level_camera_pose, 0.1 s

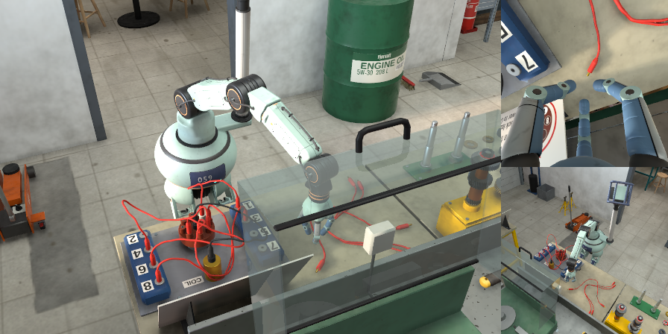R 170 1134 1145, -1 100 0, 82 1 -57, 31, tips 0 -23 146, 21 12 147, -21 12 147. Base. Camera 1280, -2 60 80, 100 3 0
R542783536499600500582501443031t500500500i500500500m500500500 B500500500

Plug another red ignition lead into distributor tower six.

R547792537500600500588500453031
